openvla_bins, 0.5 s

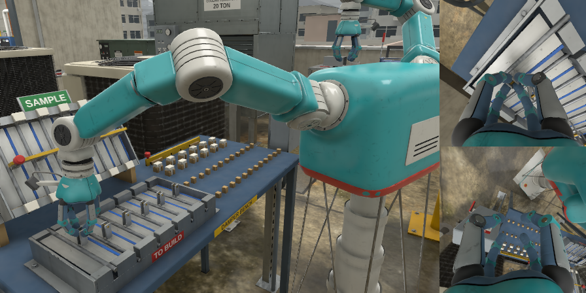R 455 -323 1153, 1 94 34, -82 20 -54, 40, tips 0 -27 123, 26 0 123, 0 26 123, -26 0 123. L -298 178 681, -7 97 24, -83 -19 53, 12, tips 0 13 122, 10 0 122, 0 -13 122, -9 0 122. Base. Camera 488, -1 -94 -34

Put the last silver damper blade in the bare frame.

128 128 128 128 128 128 81 128 128 128 128 128 128 128 128 128 128 128 128 128 142 133 128 128 128 0 128 128 128 129 128 127 128 128 128 128 128 127 128 128 128
